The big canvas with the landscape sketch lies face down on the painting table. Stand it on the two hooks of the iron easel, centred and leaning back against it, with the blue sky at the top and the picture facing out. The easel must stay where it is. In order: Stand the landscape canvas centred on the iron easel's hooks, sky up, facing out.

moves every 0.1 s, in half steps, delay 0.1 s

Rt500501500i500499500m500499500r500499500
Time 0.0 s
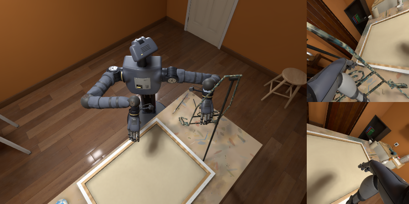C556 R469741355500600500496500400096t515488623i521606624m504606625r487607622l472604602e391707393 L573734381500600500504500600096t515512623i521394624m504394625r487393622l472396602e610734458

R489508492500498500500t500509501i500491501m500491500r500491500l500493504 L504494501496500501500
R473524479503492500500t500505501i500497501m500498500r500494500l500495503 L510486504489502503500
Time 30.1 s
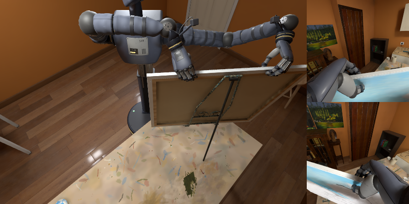C556 R541631377553584505504503400035t515522624i520571625m504571625r487569622l472571609e434588407 L624632381451580467476524594035t515482624i521432625m504431625r487433622l472429609e610653468

Rt500481500i500519500m500517500r501518500l500519499 Lt500516500i500477500m500482500r501480501l499478499
Rm500512500r500514500 Lm500486500r500486500l501489498
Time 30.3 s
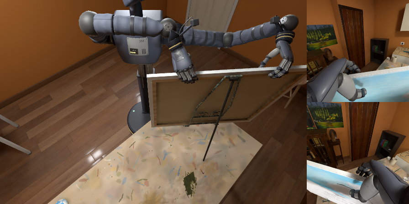C556 R542631377553585505504503400063t515508624i521586626m504585625r487584622l470588610e434588407 L624632380451580467475524594062t515494624i521417626m504417626r487416622l471410609e610653468

Rl502504499 Lr500492500l501497499
Rl501501500
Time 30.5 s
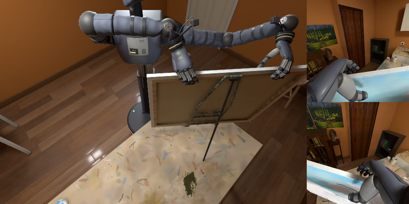C556 R541631377553585505504503400072t515503624i521590625m504590625r487590622l472591608e434588407 L624632381451580467475524594072t515497624i521410625m504410626r487411622l472408608e610653468

hold
R499496499l500501500 L500496500
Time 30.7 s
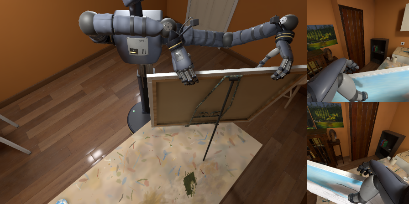C556 R541631377553585505504503400073t515503624i521590625m504591625r487591622l473591609e434588407 L624632381451580467475524594073t515498624i521409625m504409626r487409622l472407608e610653468

R494482500 L504482504
R489462500 L507464510
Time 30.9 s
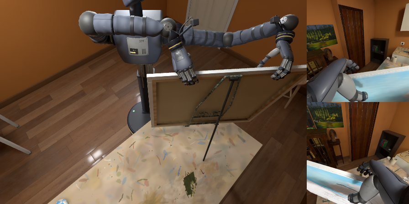C556 R541629377553585505504503400073t515503624i521590625m504591625r487591622l473591608e433588407 L624631381451580467475524594073t515498624i521409625m504409626r487409622l472407608e610652467

R482442502 L511446520
R476428504 L513434530
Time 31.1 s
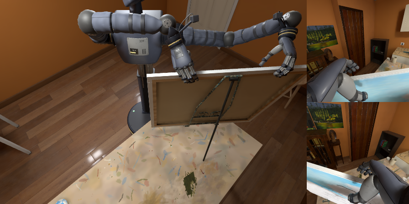C556 R540624377553585505504503400073t515503624i521590625m504591625r487591622l473592608e432586408 L626625383451580467475524594073t515498624i521409625m504409626r487409622l472407608e611649465

R475422509 L512432542
R477424514 L509440551
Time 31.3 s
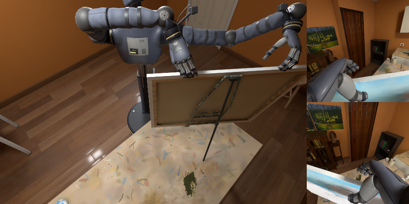C556 R537615378553585505504503400073t515503624i521590625m504591625r487591622l473592608e430584410 L627618387451580467475524594073t515498624i521409625m504409626r487409622l472407608e611646463

R482438516 L507458552
R486456517e489476523 L505472549
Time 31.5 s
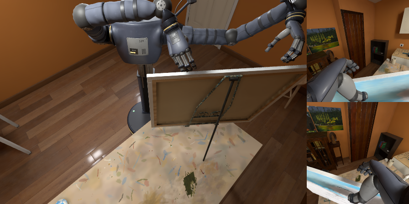C556 R535608380553584505504503400073t515503624i521590625m504591625r487591622l473592608e429582412 L628613392451580467475524594074t515498624i521409625m504409626r487409622l472407608e611644463

R492472514e492474526 L503484540
R494480509e493480521 L500490528
